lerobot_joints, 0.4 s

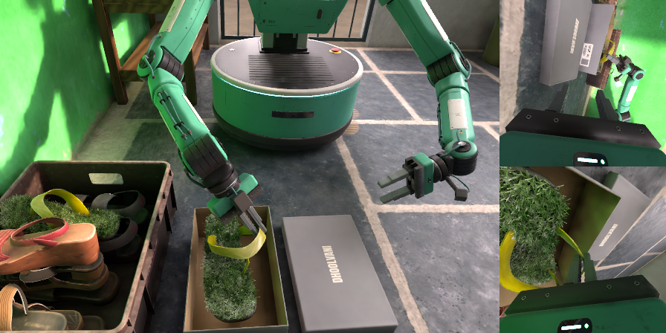R joints 49 23 -53 60 77 -59 -15, 748 -133 148, 23 55 -81, -58 74 34, 7. L joints 28 39 -42 74 -60 56 -2, 622 198 151, 20 -91 -37, 6 -37 93, 52. Torso joints 35. Camera 1238 -175 709, -79 3 -61, 2 100 2
{"right_j1.pos": 49.4, "right_j2.pos": 23.2, "right_j3.pos": -52.7, "right_j4.pos": 59.9, "right_j5.pos": 76.6, "right_j6.pos": -59.4, "right_j7.pos": -15.2, "right_grip.pos": 6, "left_j1.pos": 28.3, "left_j2.pos": 38.9, "left_j3.pos": -41.9, "left_j4.pos": 73.8, "left_j5.pos": -60.1, "left_j6.pos": 56.0, "left_j7.pos": -1.5, "left_grip.pos": 47, "t1.pos": 35.5}

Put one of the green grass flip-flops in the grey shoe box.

{"right_j1.pos": 47.3, "right_j2.pos": 19.9, "right_j3.pos": -52.2, "right_j4.pos": 52.2, "right_j5.pos": 76.9, "right_j6.pos": -55.7, "right_j7.pos": -21.6, "right_grip.pos": 0, "left_j1.pos": 28.3, "left_j2.pos": 38.9, "left_j3.pos": -41.9, "left_j4.pos": 73.8, "left_j5.pos": -60.1, "left_j6.pos": 56.0, "left_j7.pos": -1.5, "left_grip.pos": 47, "t1.pos": 35.5}
